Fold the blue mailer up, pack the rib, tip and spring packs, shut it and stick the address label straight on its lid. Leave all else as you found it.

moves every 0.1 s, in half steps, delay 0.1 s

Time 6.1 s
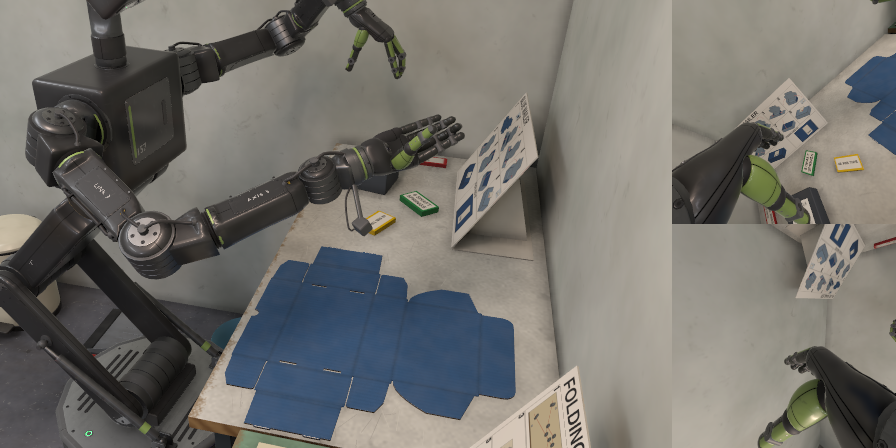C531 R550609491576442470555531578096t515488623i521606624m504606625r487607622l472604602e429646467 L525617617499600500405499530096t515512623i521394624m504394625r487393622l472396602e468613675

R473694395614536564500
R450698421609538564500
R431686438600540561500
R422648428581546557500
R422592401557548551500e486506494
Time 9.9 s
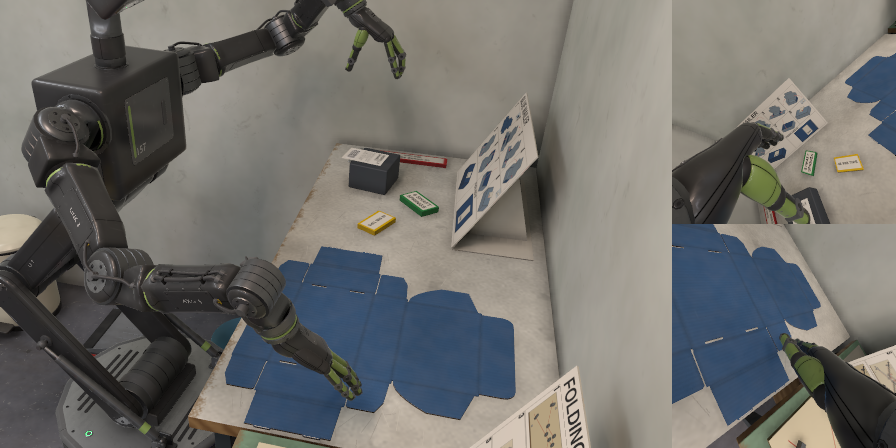C531 R488689433475597492592526530030t559601576i526641600m505652604r483643599l461620589e417656461 L525617617499600500405499530096t515512623i521394624m504394625r487393622l472396602e468613675

Rt497501500 L502506493501502501500
Rt499501499i500501498l499502497 L507520478504506502500
Rt500501499l500502497 L513536461507508502500e527518467
Rl500501499 L517554444510512502500e536536457
Ri500501499 L519572429511516503500e541544444
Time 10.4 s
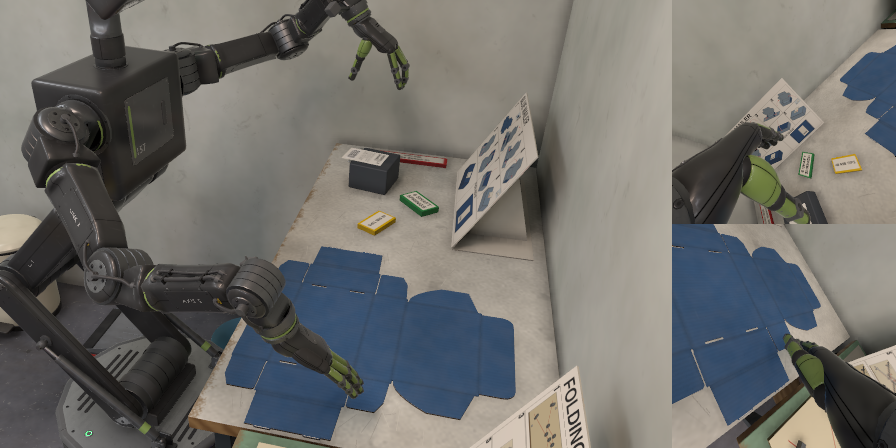C531 R488689433475597492592526530028t556604575i526640601m505653602r483644597l460623585e417656461 L528623611498600504406496534096t515512623i521394624m504394625r487393622l472396602e471615672

Ri500501499l500499501 L516588416512518505500e542554436
Rl500500499 L508606410512520508500e536574430
Ri501501498l500501499 L498614402508522509500e529584425
Ri501502497l500500499 L488622403505522509500e520592420
Rl500499501 L477626405504520510500e507602421
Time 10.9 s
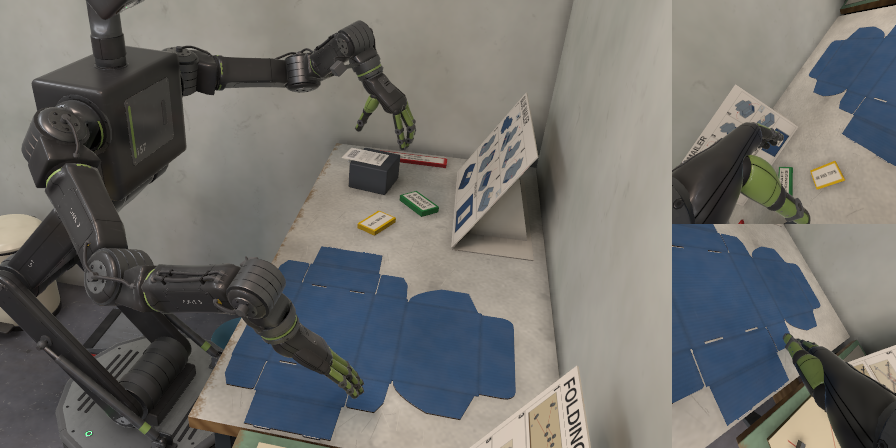C531 R489689433475597492592526530029t556604575i526641600m505653602r483644597l460624584e417656461 L530650588492599515415486550096t515512623i521394624m504394625r487393622l472396602e481631654

L466622412502518511500e495598426
Ri500501499 L459612421501516513500e485592433
L457600431499514511500e478584439
L458582444498510510500e474572450
L463564458497508508500e477556462
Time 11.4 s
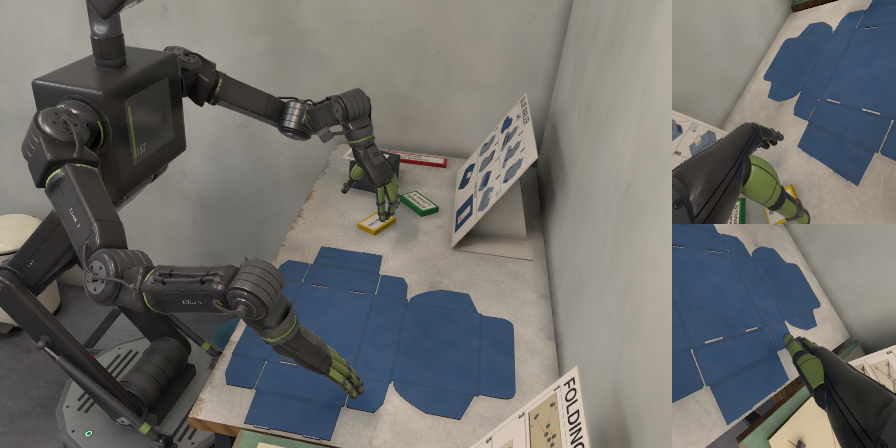C531 R488689433475597492592526530030t556604575i527644597m505653602r483644597l460623585e416656461 L521681566484597518425476562096t515512623i521394624m504394625r487393622l472396602e479657635

L472542474e480538475
L485522489500502503500e489520485
L495506497
hold
hold
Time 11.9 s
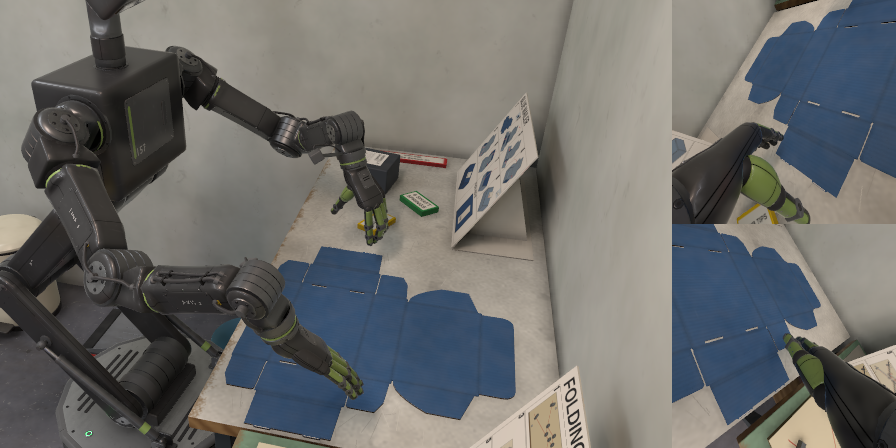C531 R488689433475597492592526530030t556604575i527644597m505653602r483644597l460623585e416657461 L516689561481596518428474565096t515512623i521394624m504394625r487393622l472396602e475666629

hold
hold
hold
L498496504
L497494505
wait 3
Lt509495502i500496498m500499500
Lt540471500i502488494m500489498r500496499l500499499
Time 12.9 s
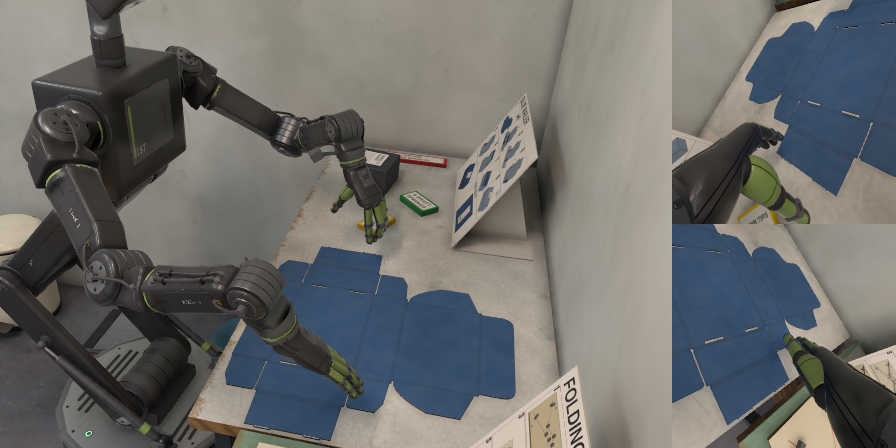C531 R488689433475597492592526530030t556604575i527644597m505653602r483644597l460623585e417656461 L516688561481596518428474565096t515512623i521394624m504394625r487393622l472396602e475666630

Lt559440485i504472483m500473493r498485494l497496497
L500498503t548416465i505464474m500465486r497476489l493488491
Lt506412453i504471476m500470483r496474484l489482485
Lt482439464i502487487m500484488r497482487l491484485
Li501496496m500490491r498490491
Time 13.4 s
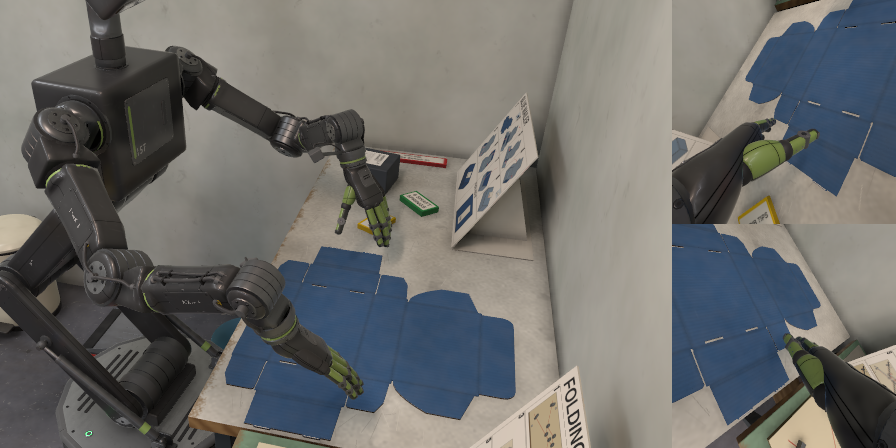C531 R488689433475597492592526530030t556604575i527644597m505653602r483644597l460623585e417656461 L516688561481596518428474565053t580428592i526361602m504358613r485370611l466386595e475665630

Lt489491495i500499499m501494494r499491491l498497496
L499500501t494497499m501495495l499499498
R497516503 L496520501i500499498l499500499
R494546505500502500500 L493548501t498499500m500499499l499498497
R493566507 L493566501i500500499l499498497
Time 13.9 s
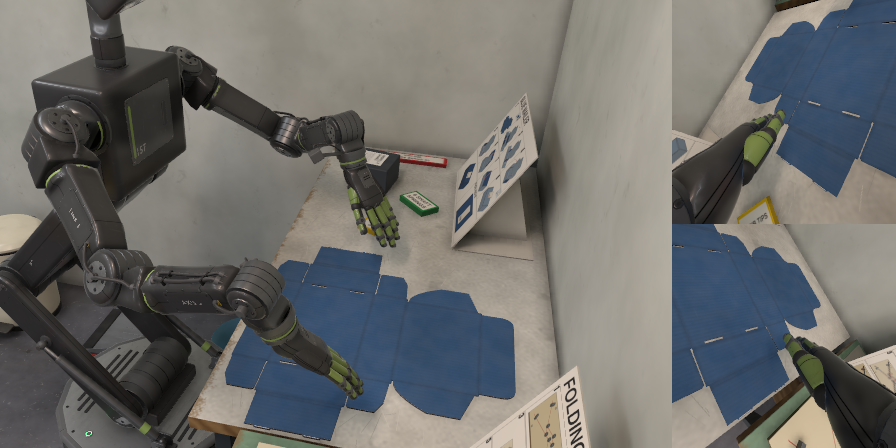C531 R488690433475597492592526530030t556604575i527644597m505653602r483644597l460623585e416657461 L516690561481597518428474565030t556397575i526357598m505347602r482355598l461380588e475666630

R493568507 L493570501i500501500
R493558507 L492560500i501497496
R493544507 L490546498
R485526513 L483528496
R475514523 L468520497
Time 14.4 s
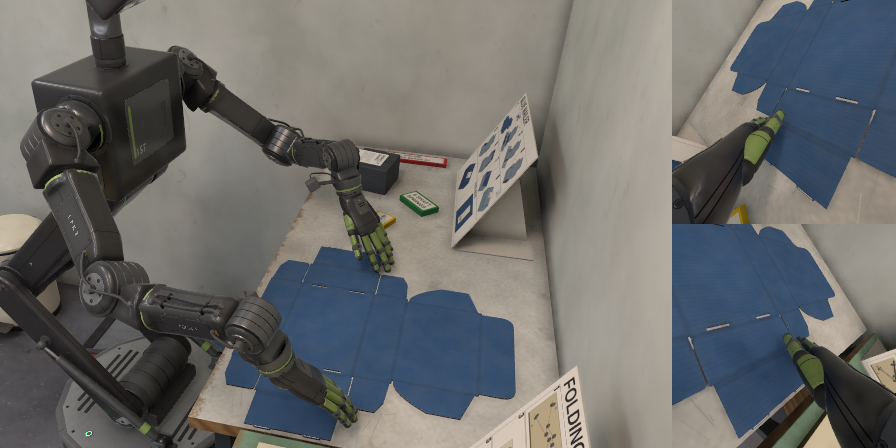C531 R487707434475597492592526529030t556604575i527644597m505653602r483644597l460623585e413664463 L514706560481597518428474565029t556396575i526360601m504346601r482355597l460380589e470673631

R459508523 L450516499
R445506520501500501500 L439512507i502502502
R435504518m504497504 L431510513i503499498m502504505
R430502518m505497505 L430508518i503499498m502505506
R431502516m505496505 L430508518504502507500i503499497m503506507
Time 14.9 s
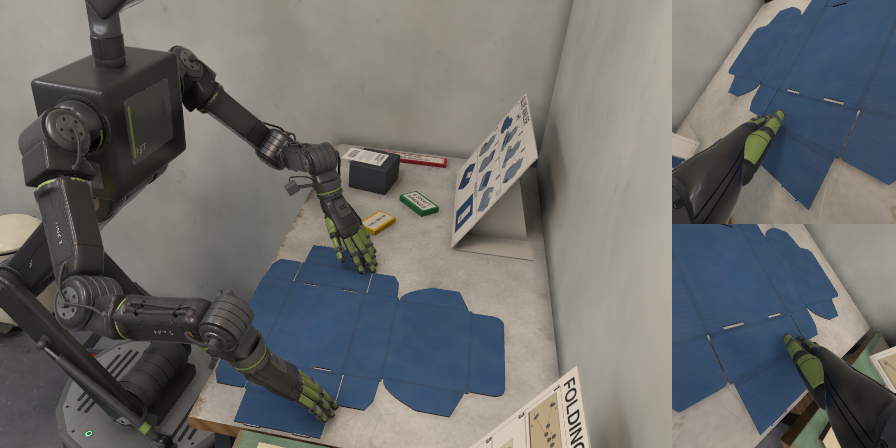C531 R476708438477597493593524528032t556604575i527644596m501656598r483644597l460623585e400673462 L503708560484597515427477565031t556396575i525357598m503343597r482355597l460380589e465678636

R433502518m505495506 L431508516i503499497
R433502518m506494507 L434508516i503499496m503506508
R433502518 L431508516
R433502518 L431508516i502501498m503508509
R433502518m505495506 L431506516i500500498
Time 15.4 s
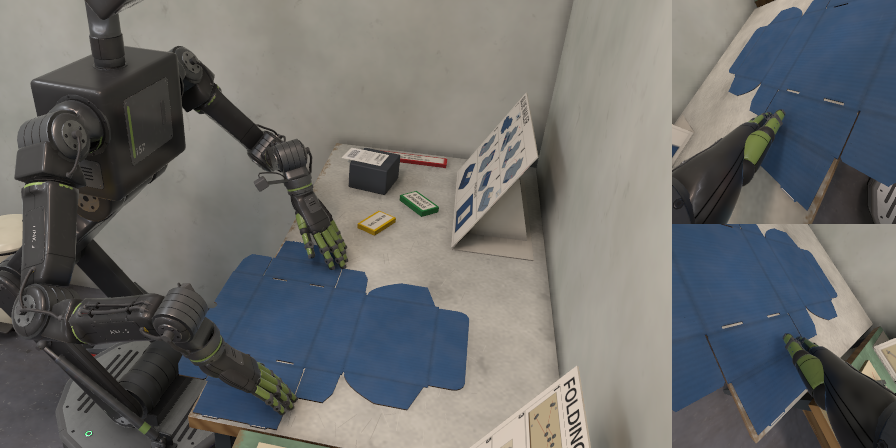C531 R459708441478597493593523528031t556604575i527644597m503655600r483644597l460623585e382677461 L486708563483597515427478565032t556396575i528356595m503342597r482355597l460380589e459682641

R451502514 L450506513i499499500m504509510
L474506507i498498500m504510511
Lm505509511
R498504504m505496505 Li499502503m505510511
Lm505511512
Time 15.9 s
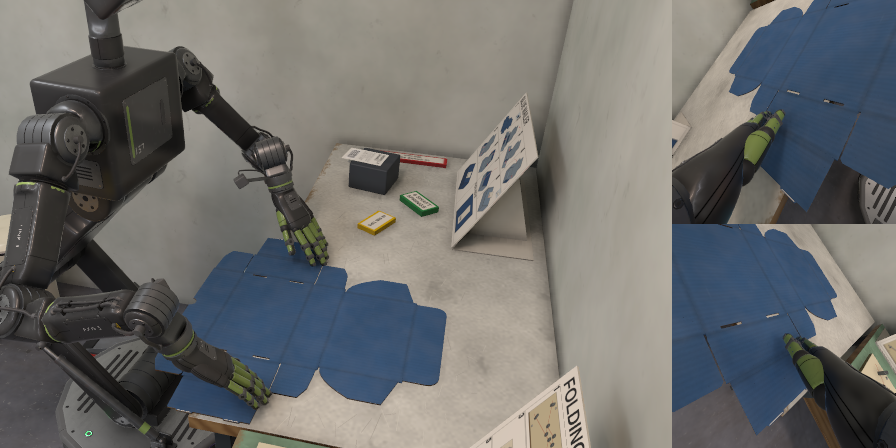C531 R449708443478597493593523528031t556604575i527644597m504655601r483644597l460623585e373678462 L477708565484597515427478565032t556396575i527354594m503343597r482355597l460380588e456684644

R498502504 L497508503m505513513
R505480503500498503500m504494506 L505500503505504506500
R511456503501498499500 L514488504505506506500m505512513
R494450527505498490500m503497502 L521478505503506506500m504512512
R464462556507496481500m498503497 L528470507499506501500
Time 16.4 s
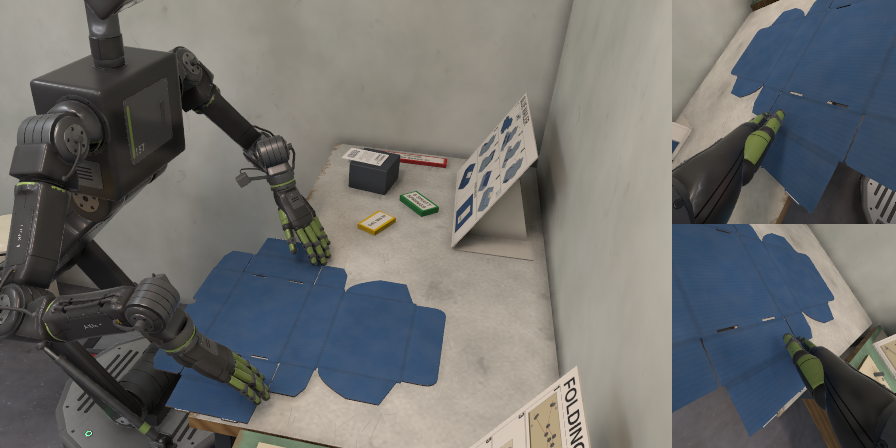C531 R451704443479598494593522528028t556604575i527644597m508649607r483644597l460623585e374677461 L478706565484597515428478566029t556396575i527357597m506348603r482355597l460380588e457683643

R442484576508492479500m496504495 L532470509495508494500m500507507
R436500582508490482500m496504496e423540558 L537474505491510490500m497494494
R436512582507492483500e426540570 L545488502488512489500m496491491
R436516582506492486500e422534578 L552498501486512491500m497490490
R436516582506492486500 L555508501486512491500
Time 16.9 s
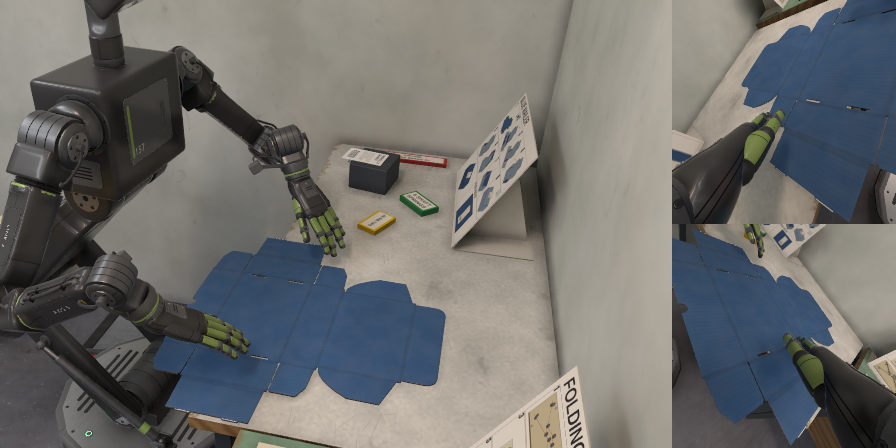C531 R438701461497600499594503534030t556604575i527644597m504654602r483644597l460623585e356685473 L488701566490599510433486573027t556396575i527357597m506352608r482355597l460379588e460680646

R439516582508492485500 L557512500486514488500
R438516580508492485500 L557514500486514488500m500499499
R438516580505492485500 L557512497488514489500
R439518579505492485500 L557514497486512491500
R444522575506492486500 L557518497486512491500l500498497
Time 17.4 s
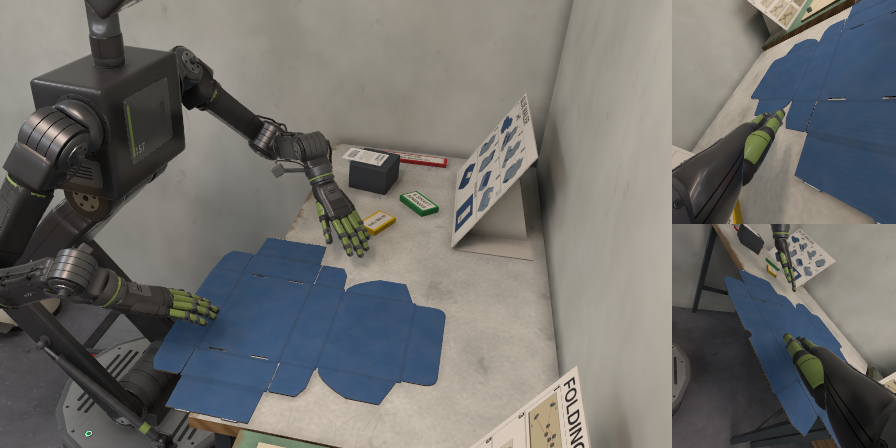C531 R422705483512599506590487541030t556604575i527644597m504654602r483644597l460623585e335689498 L504704565500600499442500581030t556396575i527357597m505347602r482355597l460379588e460678650

R462530556506494489500 L551528494488512489500
R481538536506498492500e462476548 L547534490488512489500
R496544522505498493500e467474517 L539542486488512492500
R499546517503498495500e471476504 L532544485490512495500
R501540510e487488504 L519530488495506497500
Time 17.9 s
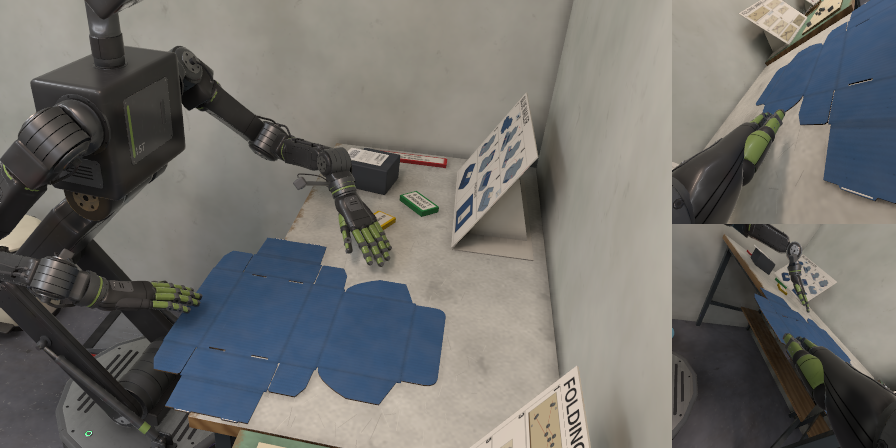C531 R413714497522597511587476544030t556604575i527644597m504654602r483644597l460623585e321683517 L517712563507599487452514587030t556396575i527357597m505346602r482355597l461379588e459679649

R503532503e498500504
R504528499 L500500500499500499500
R503530497500502500500
R504530499m500499500e500500494
R506528497e499498490 L500500497
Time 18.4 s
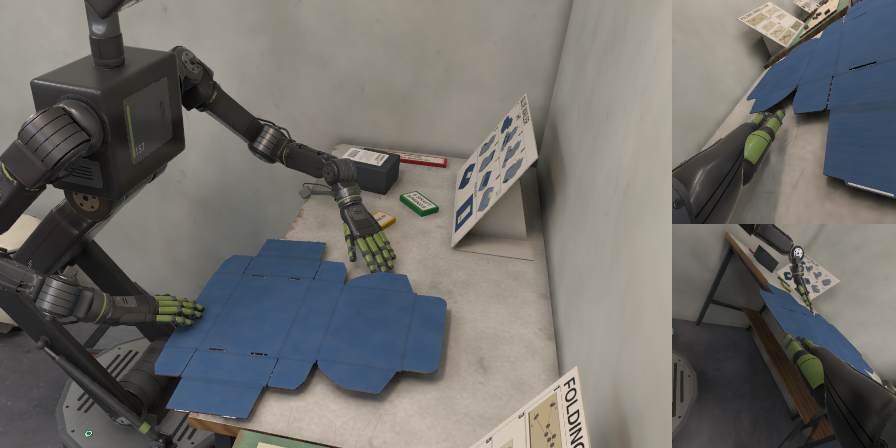C531 R414724499523596512586474544031t556604575i527644597m505654601r483644597l460623585e320682518 L520716561508598484455518588030t556396575i527357597m505346602r482355597l461379588e459679648

R503518497m499499501r500499501 L503504473496504498500
Rm499499502 L506508444490510495500
Rm499500501 L508512428488512495500
Rm500499502 L510514427486510494500
R500500500r499499502 L510514427483510493500
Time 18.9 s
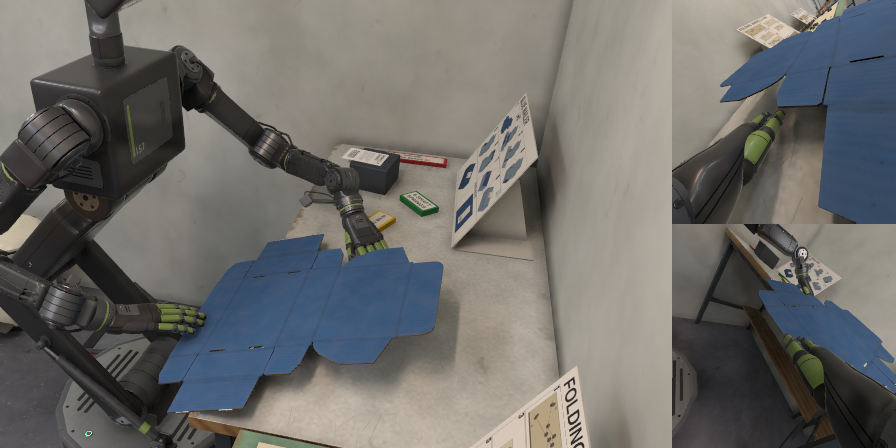C531 R414728498523596512586474543030t556604575i527644597m504654601r483644597l460623585e320682517 L521718551509597478461524589030t556396575i527357597m505346602r482355597l461379588e461681641

Rm500499500 L509514430481512493500
R500500500m500499501 L511516431479512492500
R500496500m499500500r499500500 L511516434478510490500
R499478501500502503500m500499501 L507510456485506495500
R498456504m500499500r499501500 L502502485495502497500
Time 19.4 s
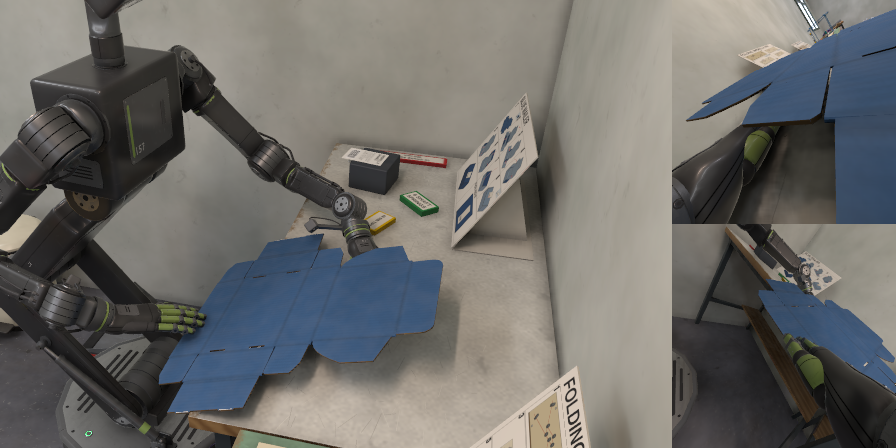C531 R414727498523596512586474543030t556604575i527644597m504654602r482644598l460623585e320682517 L524722531512591461472541587030t556396575i527357597m505346602r482355597l461380588e461682625

R503446506498504504500 L501498501
R511444509498506504500r501500500
R544450507498512504500m500501500
R578458506500516503500
R596466505500520500500
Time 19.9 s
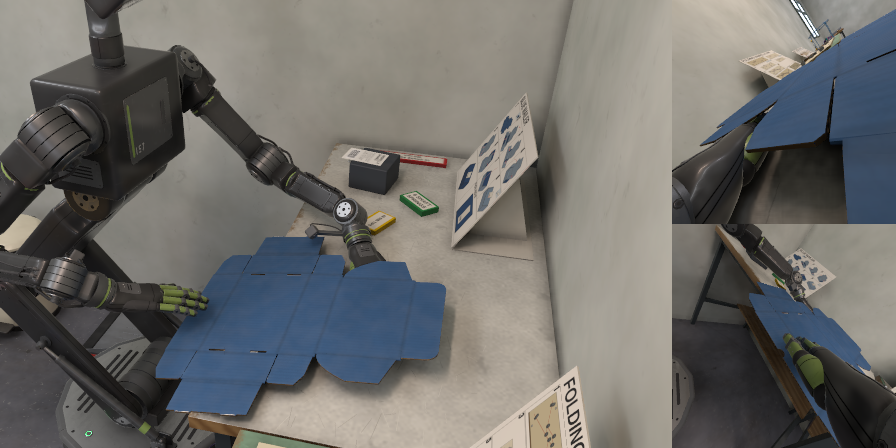C531 R418715499520597509590478538030t556604575i527644597m505653602r482645598l460623585e321683513 L524722529513590458474544586030t556396575i527357597m505346602r482355597l461380588e461682623

R599470505500520500500
R598476504500520500500
R592486503500518500500
R562510503500512500500
R528532501e511506503
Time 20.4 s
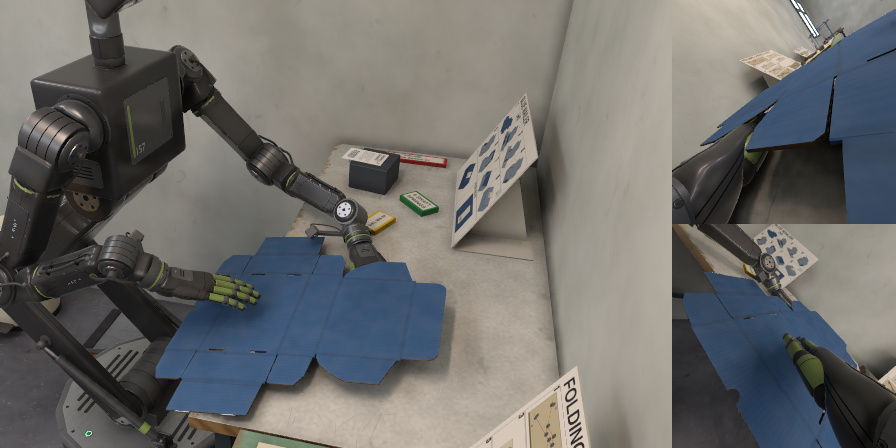C531 R444709500520598505595480522030t556604575i527644597m505654602r483645598l460623585e347697508 L524723529513590458474544586030t556396575i527357597m505346602r482355597l461380588e461683623

R507546502e478492493
R500550500e473490494
R499550499
R497550500m499500500
R496540501m499498502
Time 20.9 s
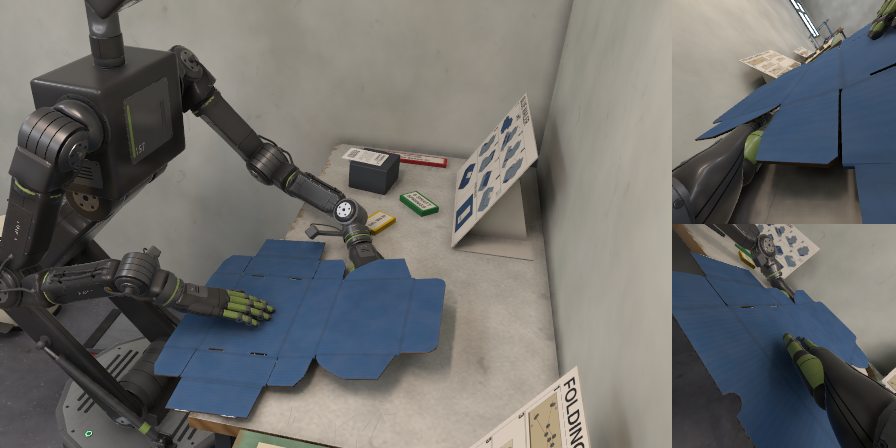C531 R449720500522598504595478520032t556604575i527644596m505657598r483646596l460623585e346697508 L524723529513590458474544586030t556396575i527357597m505346602r482355597l461380588e461683623

Ri500498503m499496504
Ri500496505m500495507r500496505
Rm500495507r500495506
Ri500495506m499494508 L500496497497502500500
Ri500494507m499492510r500494507 L487490485487510498500
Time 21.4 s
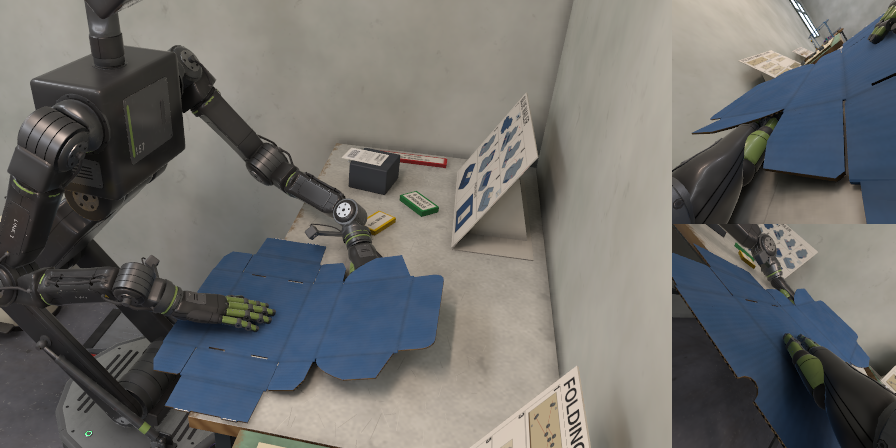C531 R449723500525597504595474520035t556604575i527648591m505659595r482649593l460623585e343696509 L524723529513590458474544586030t556396575i527357597m505346602r482355597l461380588e461683623

R496516501501500513500i500493508m499492509r500494507 L475480469478518496500
Ri500493508m500492509r500494507 L470466455473524494500i500500501
Rm500491509r500494507 L476450449473526494500
R494520500i501493507m500491509r500493507 L473426467483528496500t500500499i500500501
Ri501493508m500491509r500494507 L465406494497530497500i500500499
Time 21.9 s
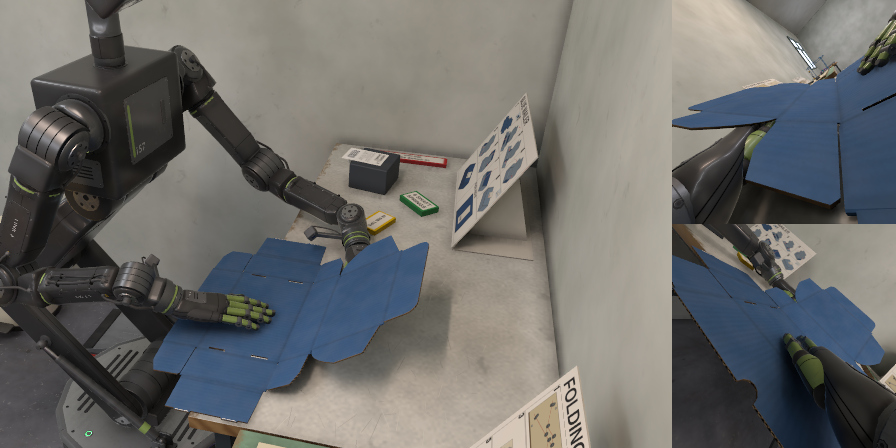C531 R449722500526596505594473520032t556604575i526645594m504656599r482646596l460623585e343696509 L519716521508580440489560579030t555396575i527356597m505346602r482355597l461380588e459684616

Rm500492508r500494507 L452402516507532499500
Ri500493508m499494505r500494507 L441412527510532499500e533472546
Rm499493506 L426428531511528501500t504500498
Rm499495503 L412444534513522499500i500501500
Rm499494504 L402464532513514499500t504500498
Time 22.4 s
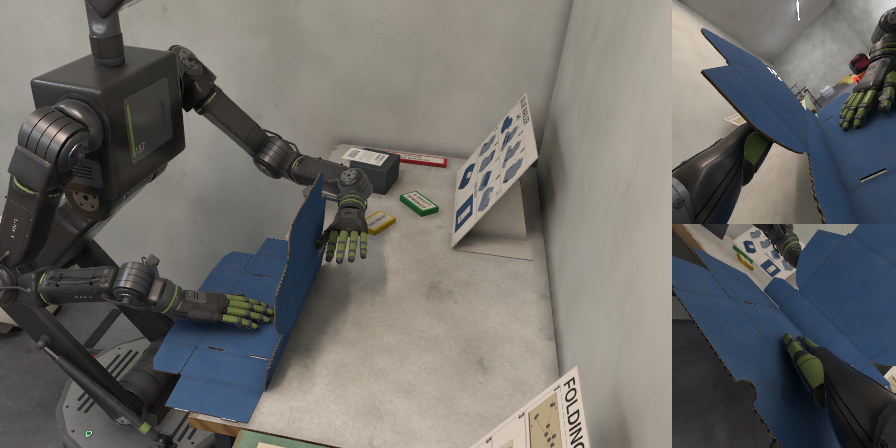C531 R449722500527596505594473520031t556604575i527644596m504655599r482645597l460623585e343696509 L505693524493582443511557581028t552395575i526359600m505346602r482355597l461379588e466678625

Rm500494506 L396480531513506499500t504501499i500497496
Ri500492509m500494507 L394498531514502498500t505501499
Rr500494507 L395512530513502496500
Ri500491509m500493508 L401532527511502498500t504501500
Rr500494506 L409544525508500500500t502501501i501497496
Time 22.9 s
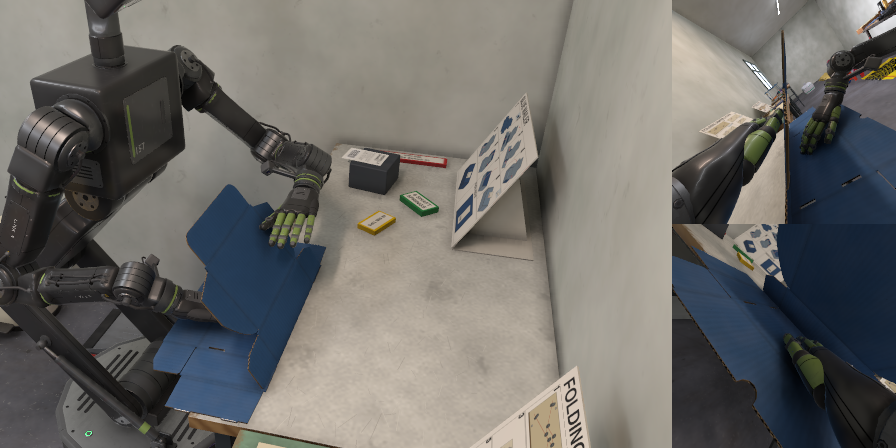C531 R449722500526596505594473520031t556604575i527645595m504655598r482646597l460623585e343696509 L478689533492589455517546587027t556395573i526359601m505346602r482355597l461379588e462680640

Rm500493509 L443532514504500499500i500501500
Ri500491510m500493509r500495505 Lt502502501i501497496
Ri500490510m500492509r501493507 L499502499t504502501
Rm500493508 Lt503502501
Rm500492509
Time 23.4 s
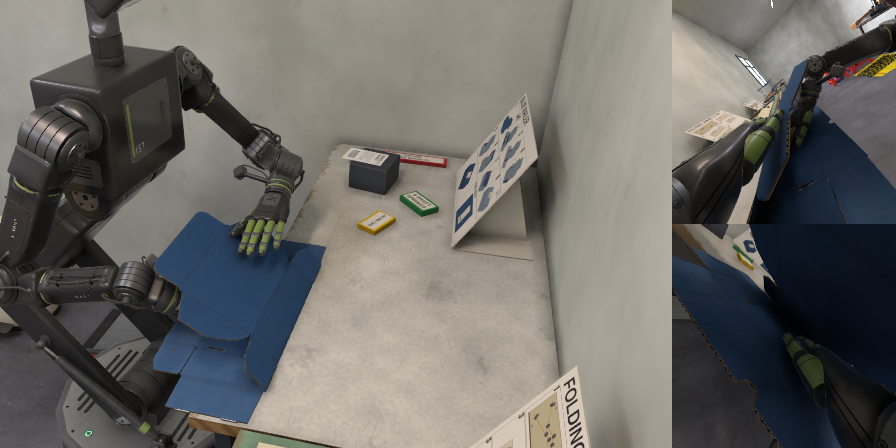C531 R449722500526596505594473520031t556604575i527644596m504655599r482645597l460623585e344696509 L465696536492590458517543589028t556396573i526360601m505346602r483355597l461379588e456683646

Ri500490510 Lt502502502i500501500
Rm501492509 Li500497496
Rm501492509r501493507
Rm501491510 Lt501501501
hold
